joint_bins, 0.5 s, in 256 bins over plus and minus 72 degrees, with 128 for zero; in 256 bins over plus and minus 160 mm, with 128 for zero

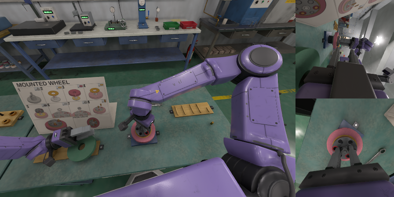R joints 121 30 69 127 85 85 -64, 336 -49 110, 0 0 -100, 79 61 0, 28. L joints 139 34 -16 121 89 -100 -46, 371 195 127, 10 -100 0, 0 0 100, 32. Torso joints 733. Base. Head -14 50. Camera 124 -19 584, 62 -16 -77, -25 -97 0

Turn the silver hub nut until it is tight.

130 127 127 128 130 126 27 77 128 128 128 128 128 128 128 86 128 128 128 128 128 128
